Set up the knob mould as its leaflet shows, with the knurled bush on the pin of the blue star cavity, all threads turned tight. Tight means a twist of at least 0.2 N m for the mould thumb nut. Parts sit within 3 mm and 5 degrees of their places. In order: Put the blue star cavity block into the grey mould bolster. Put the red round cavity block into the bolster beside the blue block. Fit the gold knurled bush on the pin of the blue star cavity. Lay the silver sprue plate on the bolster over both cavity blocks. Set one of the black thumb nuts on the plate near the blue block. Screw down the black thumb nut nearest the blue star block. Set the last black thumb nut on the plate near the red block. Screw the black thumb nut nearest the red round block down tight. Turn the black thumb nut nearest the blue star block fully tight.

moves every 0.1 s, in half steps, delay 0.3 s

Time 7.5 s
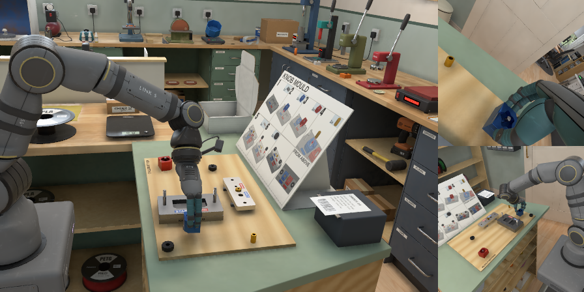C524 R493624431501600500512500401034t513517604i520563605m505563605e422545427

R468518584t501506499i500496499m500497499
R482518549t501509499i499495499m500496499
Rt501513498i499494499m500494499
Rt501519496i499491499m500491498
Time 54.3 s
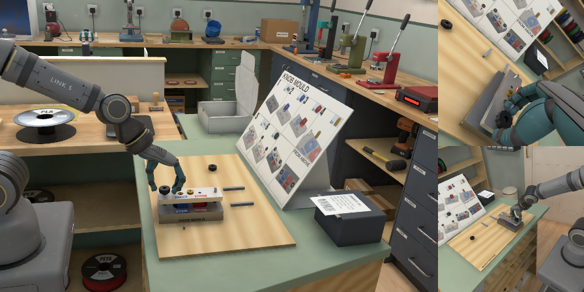C524 R475619452500600501599500512033t513516605i520562605m505562606e381541424

R504498497500382498500
R504500497500400500500
R504504497500424500500
R501506496500442500500
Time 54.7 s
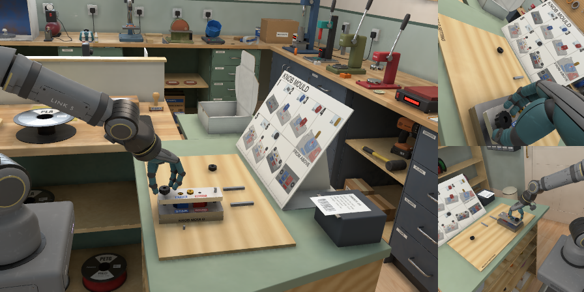C524 R475618452500600500570500572034t513516605i520562605m505562606e389542409

R501508496500450500500e538490576
R501506496500452500500e539492637
R502502498497444496500t500504500i500496500m501496500
R504500499499420496500t500506500i500494500m501494500
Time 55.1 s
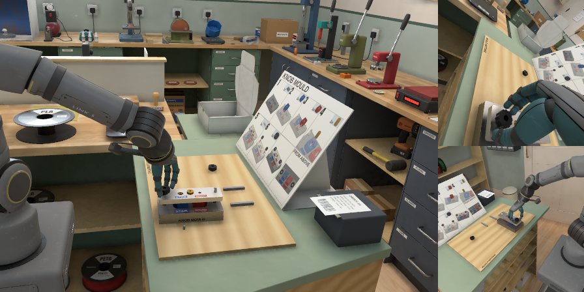C524 R475619452499600500533500594034t513516605i520562605m505562606e400541411

R502502502500394498500
R502502502500388502500t500505500i500499500m500495500e592550591
R498500500501402504500t500505499i499496499m500497499
R498500498501458504500t501515496i498491498m499493497
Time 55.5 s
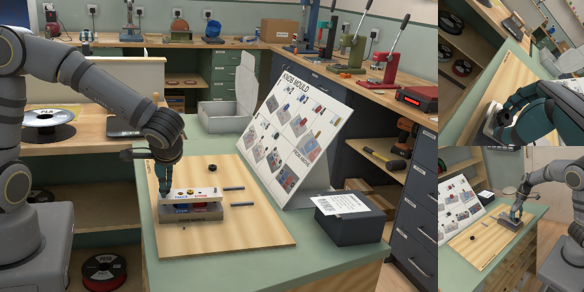C524 R475619451501600499499501600028t513519605i520559606m506559606e407542435

R499502496500522502500t502523491i498486496m499489495
R499504494500578500500e450470467
R499504496500610498500t503522492i498486496m500488496
R499502496502606500500t503520493i498486496
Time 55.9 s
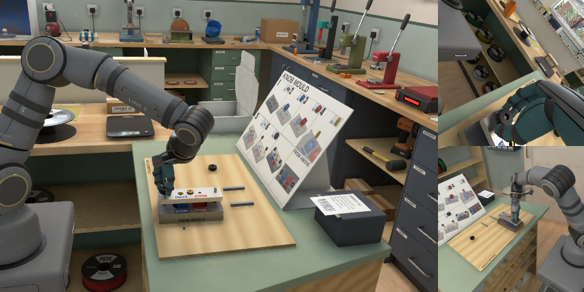C524 R476619452500600500448500585020t513524604i520557605m505555605e420548447

R497502496502584502500t503519493i498487496m500489496
R500502498503560504500t503517494i498489497m500491496e448488337
R502498500502550502500t503513496i499491498m500492497
R502494502502546500500t503511497i499492498m500494498e464510393
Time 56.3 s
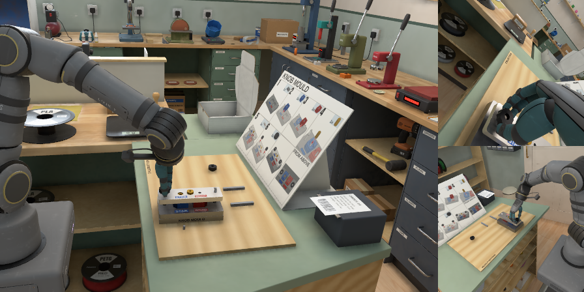C524 R476619451501600500503500600018t512525604i520557605m505555605e408542437

R502490502500546498500t503510497
R502490502500554498500t503509497i498493498
R502494502500580500500m500495498
R500496502502606500500
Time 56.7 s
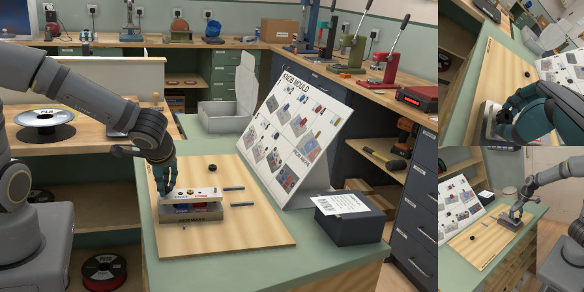C524 R476619451500600500530500596019t512525604i521557605m505555605e401541413

R500498502502618500500t502513496m500495498
R500496502502614498500t502516496i499492498m500494498
R502496502502610500500t502517495i499491498
R502496502502610500500t503518495m500493498
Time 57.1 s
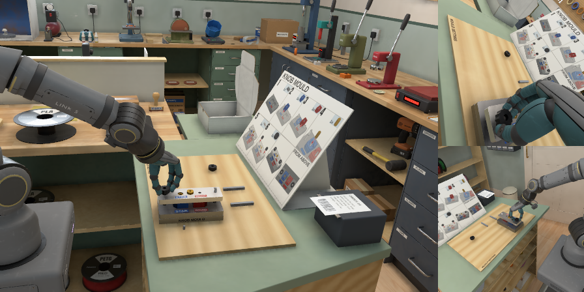C524 R475619451499600500574501567020t513523604i520556605m505554605e392542409

R502494502502614500500t503515496i499492498m500494498
R502494502500622500500t503513496i499493498m500495498
R502494502500634500500t503511497i499495498m500496498
R502496502500642500500t503508498i499496499m500497499
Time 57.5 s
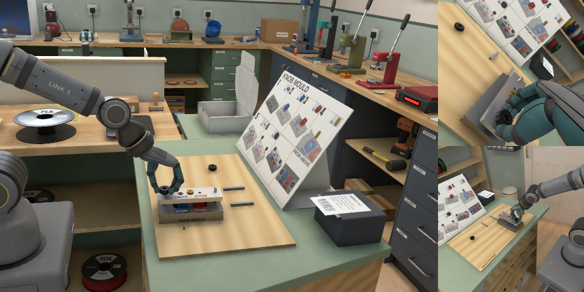C524 R475619451499600500600501507019t512523604i520556605m505554605e382541422

R502496502502646498500
R502496502502648498500
R502498500500648500500e667526480
R502498500498636502500
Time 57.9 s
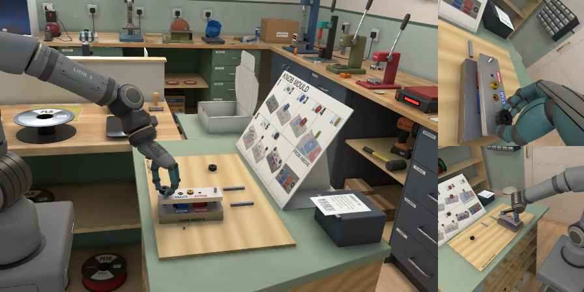C524 R475619451499600500575501434020t512523604i520556605m506555605e389540431

R502500500498614502500t504508498i499497499
R502500500498558502500t502503499i500499499m500498499
R502500498498492502500t500499500i500501500m500500499
R502498498498428502500t500499500m500501500
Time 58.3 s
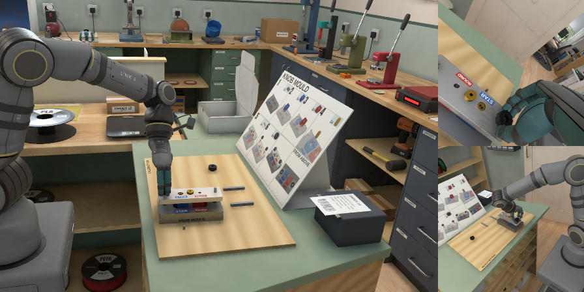C524 R475619452501600501501501400020t512523604i520556605m506555606e415543428

R500496498498384500500t500498500i500502500m500502500
R500494498498362500500t500498500i500503500m500502500
R500492498498354500500t500496500i500504500m500504500
R502494500498352500500t501495500i500505500m500506500
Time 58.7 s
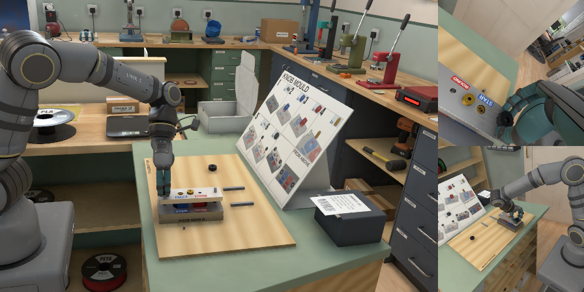C524 R476619452501600501509501400023t512521604i520557605m505557606e418544429

R502498500500352498500t501497500m500504500
R502498500500362498500
R504498499501374496500
R504500499501384496500
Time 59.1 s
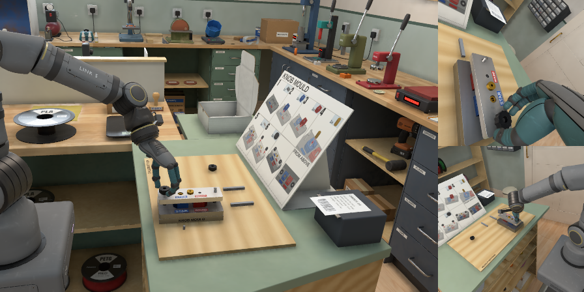C524 R475619452499600500582501442032t512517604i520561605m506562606e392540431

R504500499500388498500
R504500497498390498500
R505498497498388498500
R506496499500380500500
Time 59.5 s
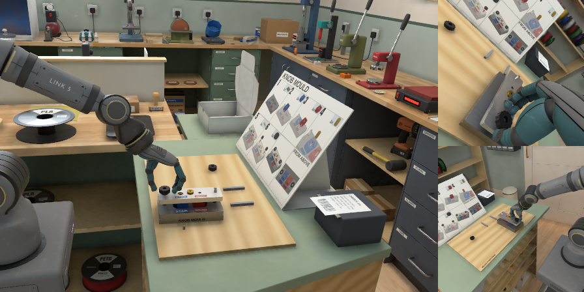C524 R475619452500600501599500514034t512516604i520563605m506563606e381541424

R506496501500374500500
R504500501500376500500
R502504500500384498500
R500502500501386496500t500505500i500496500m500495500e591506671
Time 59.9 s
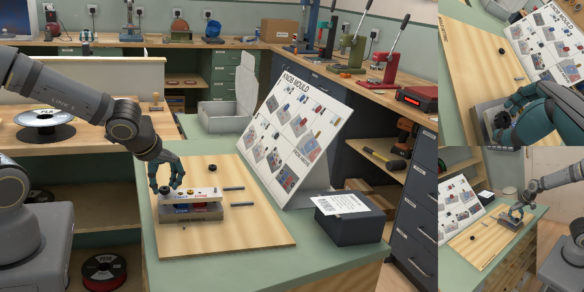C524 R475618452499600500567501574034t512516604i520563605m506563606e389541411

R502502498501374496500t500506500i500495500m500494500
R500504498502370500500i500495500m500494500
R499508496502380502500t500505500i500495500m500495500
R499504496503418504500t501505499i499498500m500497499
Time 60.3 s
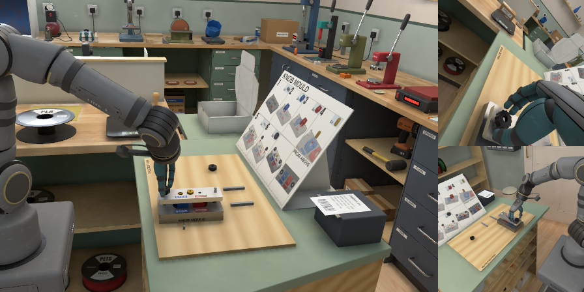C524 R475619452499600499512501599032t512517604i520562605m506562606e404540426

R500502498502484502500t501515496i499494498m500493497
R500502498500548502500t502525490i498488496m499488494
R500500500500602500500t502526490i498487496e430462447
R500498502500624500500t503526490i498487496m499487495
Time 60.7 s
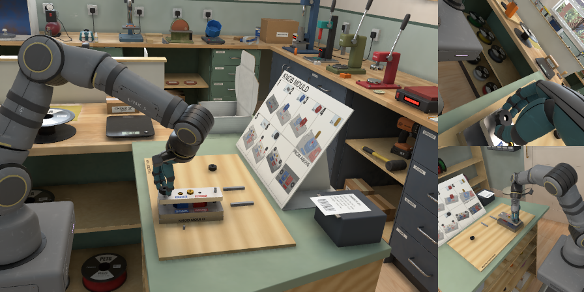C524 R476619452500600500443500582021t513522604i520557605m505556606e419547445

R500496502500624502500t503524490
R502494502502614502500t503523491i499489497m500489496e407484317
R504494499504612501500t503520493i499491497m500491496
R502494500502618498500t503517495i499492498m500492497
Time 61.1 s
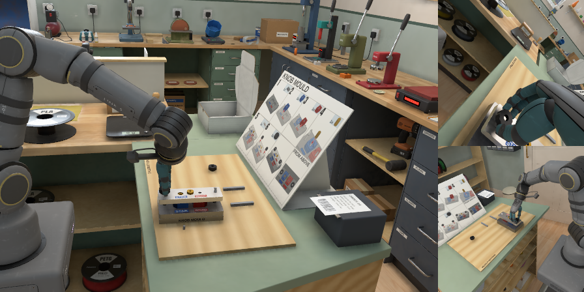C524 R475619452501600499495501600018t512524604i520555605m505554605e410543437

R502496500501624496500t503514496i499494499m500494498
R502498500501622496500t502512497
R502500500502616498500t502511497i499495499m500495498
R502498502502612500500t501510497
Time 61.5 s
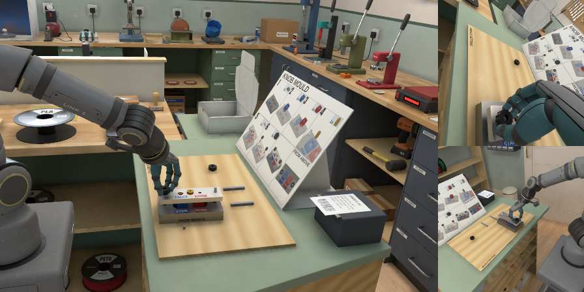C524 R475619452499600499561501580019t512524604i520556605m505554605e395541411

R502498502502610500500t501509498i499496499m500496499
R502496502502612500500t501510497i499495498m500496498
R502496502502620500500t502511497m500495498
R502496502500634500500t502512497
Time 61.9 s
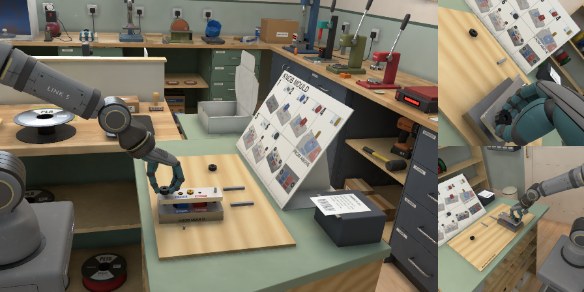C524 R475619451499600500598501522020t512523604i520556605m505554605e383541419

R502498500500644500500t502514496i499494498m500494497
R502498500500648498500t503517495i499492498m500492497
R502498500502650498500t503518494
R502500500500648498500t503519494i499491498m500491497
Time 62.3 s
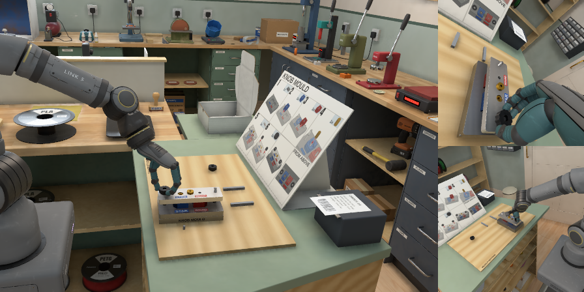C524 R475619451499600500592501461020t512523604i520556605m505555605e384541431

R502500500500634500500
R502500500498612502500t504518495i498493498m500492497
R502500500498574502500t505516495m500493497
R502500500498538502500t505514497i499495499m500494498
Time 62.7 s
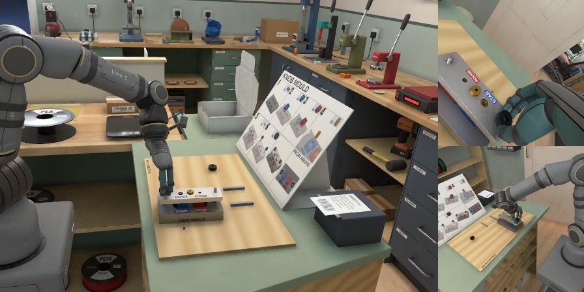C524 R475619452501600501517501401019t511523604i520555605m505554605e411542428

Rt505512497i499496499
Rt505511497m500495498
Rt504510498i499496499
Rt503508498i500497499m500496499
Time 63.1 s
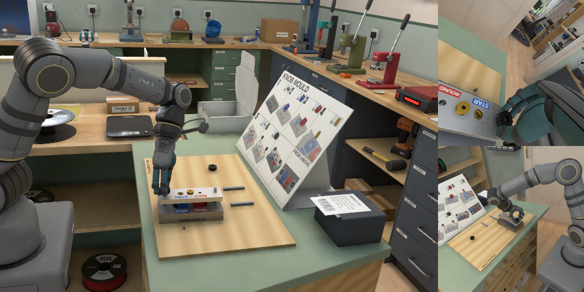C524 R475619452501600500476500403020t511523604i520555605m505555605e425547427

R502500500502476502500t501504500i500499500m500498500
R502500500502446502500t499500500i500501500m500501500
R502498500502406500500t500499500i500501500
R502496500502378500500t500499500i500502500m500502500
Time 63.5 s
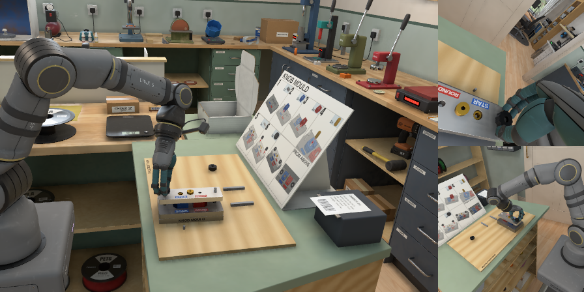C524 R475619452500600500475500403020t511522604i520555605m505555606e425547427

R500494500500360500500t500498500i500503500m500502500
R500494498498354500500t500496500i500505500m500505500
R502496498498352498500t501495500i500505500m500505500
R502498500500352498500
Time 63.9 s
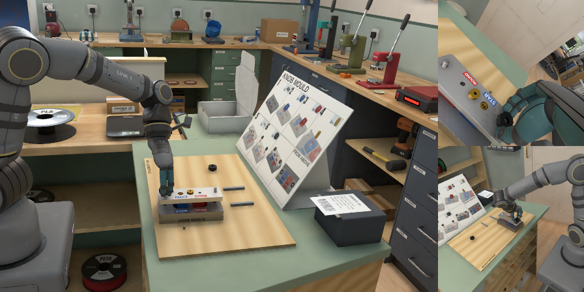C524 R476619452500600502520501402024t511521605i520557605m505557606e413542428

R504498499501362496500t501498500
R504498499501374496500
R504500499501384496500m500500499
R504500499499390496500
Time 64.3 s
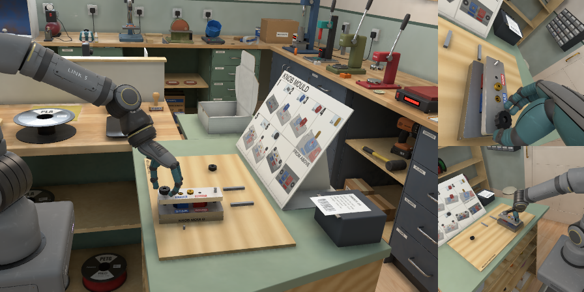C524 R475619452498600501588502453033t512516605i520562605m505562606e386541432

R504500497500392498500
R504498497500386498500t501500500
R506496499500378500500
R504498499500368500500
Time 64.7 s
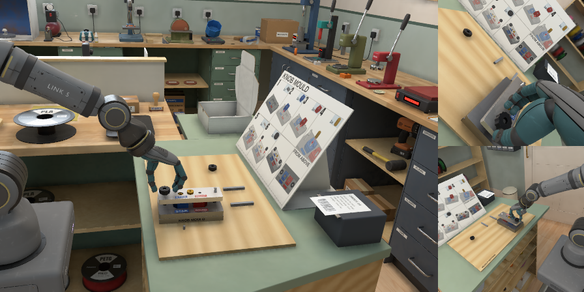C524 R475619452500600501595500532034t512516605i520563605m505562605e382541421

R504502499500360498500
R502504500501356496500t500505500i500496500m500497500
R502504500503352495500t500506500i500495500m500496500
R500504500504358497500t500506500i500495500m500496500
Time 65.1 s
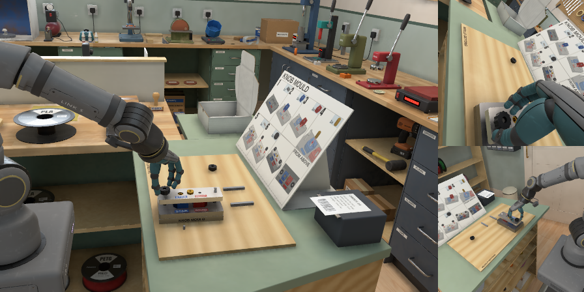C524 R475618452498600500549501587034t513516605i520563605m505562605e394541413

R500504498504374499500t500505500i500495500m500496500
R499502496502410502500t500501500i500496500m500496500e562536551
R500502498500476502500t500509498i500496499m500497499
R500502498500542502500t501520493i499490497m500493497
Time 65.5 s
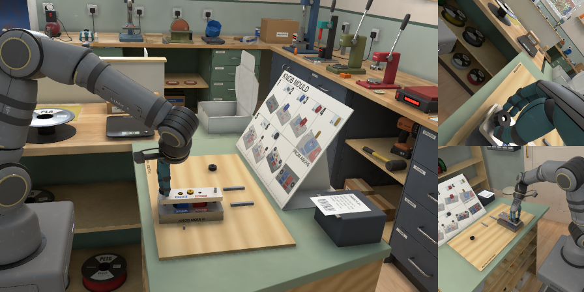C524 R476619452501600500466500594025t513521605i520558605m505558605e413543437

R500500500500596500500t502527489i498487495m500490495
R500496502500626500500t503520493i498490497m500493498
R500494502500638502500t503516494i498491497m500495498
R502492502503640504500t504518493i498490497m500495498
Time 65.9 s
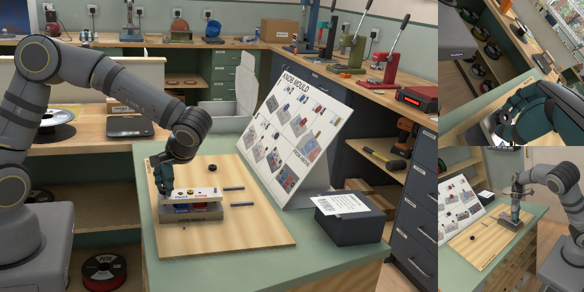C524 R476619452500600500450500587020t512523604i520556605m505555604e419547442

R502494502504640501500t504520493m500494498
R502496502502638498500t504518494i499491497m500495498
R502496502501630496500t504519494m500494498
R502498502501618496500
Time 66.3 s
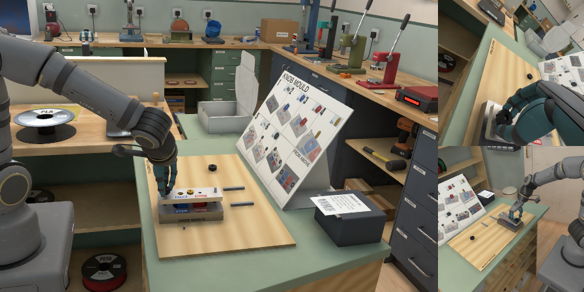C524 R475619452498600499535501594019t512524604i520556605m505555604e402540421

R502498502502610498500
R504496501500608498500
R504496501500608500500
R505494503500616500500t506518494m499495498
